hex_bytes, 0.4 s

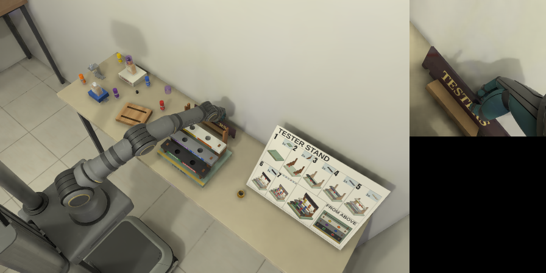R 63 1120 845, -1 100 0, 58 0 81, 0, tips 14 35 102, 18 49 104, 3 48 103. Base. Camera 1171, 0 83 56, 100 0 0

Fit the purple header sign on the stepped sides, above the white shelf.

805802721800800800FFF800800800800800800800800800800800800
